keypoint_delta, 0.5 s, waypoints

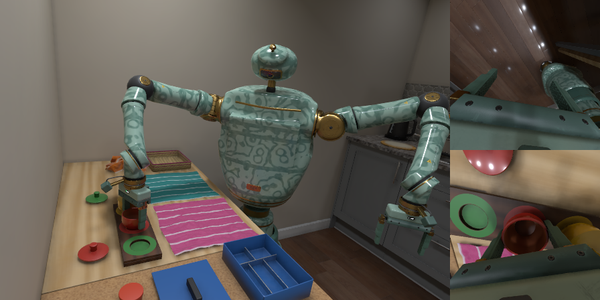R -249 494 779, -1 100 0, -77 0 63, 77. L 588 461 716, 0 100 0, -94 0 33, 110. Base. Camera 537, 3 28 96, 99 -10 0

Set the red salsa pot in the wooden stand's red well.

R500500500511501490488501509 L500500500 B500500500
